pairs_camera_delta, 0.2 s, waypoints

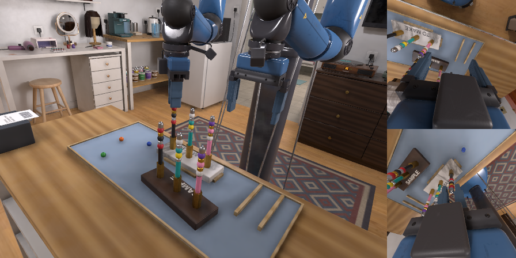R -52 -76 644, -7 89 45, -27 -45 85, 18. L 134 -40 533, -7 89 45, 83 30 -46, 94. Base. Camera 404, 7 -89 -45

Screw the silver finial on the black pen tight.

R: position x=+0 y=+0 z=+0 rotation rx=+2.0 ry=-23.6 rz=-11.9 | L: position x=+0 y=+0 z=+0 | base forward=+0 left=+0 turn_left=+0.0
